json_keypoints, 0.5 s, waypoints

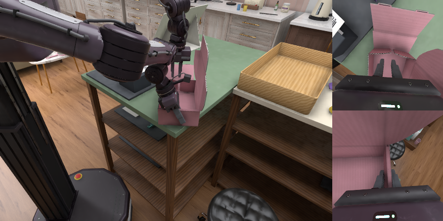R 521 -20 34, 45 -17 -88, -10 -98 14, 19. L 518 207 105, 0 0 -100, 100 -6 0, 20. Base. Camera 417 -625 544, 6 79 -61, 100 -6 1
{"right": {"points": [466.9, 0.2, 139.6, 522.9, -1.1, 31.7, 519.0, -39.4, 37.2]}, "left": {"points": [517.6, 206.5, 225.0, 537.7, 205.3, 105.0, 497.9, 207.8, 105.0]}, "base": [0.0, 0.0, 0.000]}

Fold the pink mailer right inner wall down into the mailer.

{"right": {"points": [471.1, 4.4, 135.8, 525.9, 3.9, 25.8, 519.0, -46.9, 35.0]}, "left": {"points": [517.7, 206.5, 224.7, 537.9, 205.4, 104.8, 498.2, 207.9, 104.7]}, "base": [0.2, 0.0, 0.000]}
